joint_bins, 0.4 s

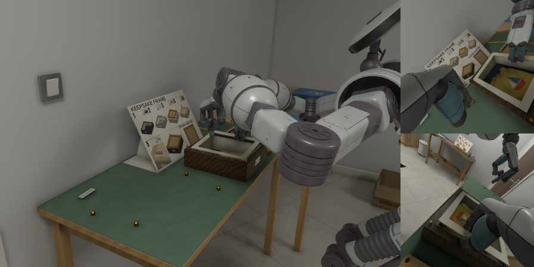R joints 91 23 -57 107 84 -82 -29, 613 110 109, 1 1 -100, -19 98 0, 17, tips 22 37 153, 29 74 155, 6 74 155. L joints 10 87 32 129 79 -65 25, 584 401 208, 1 0 -100, -97 26 -1, 0, tips 30 -55 100, 26 -59 153, 9 -55 93. Torso joints 369. Base. Camera -117 1373 637, 58 -74 -34, -78 -62 3

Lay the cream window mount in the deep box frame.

127 128 127 128 126 129 125 4 128 128 128 128 128 128 128 128 128 128 128 128 128 128 128 128 0 128 128 128 128 128 128 128 128 128 128 128 128 128
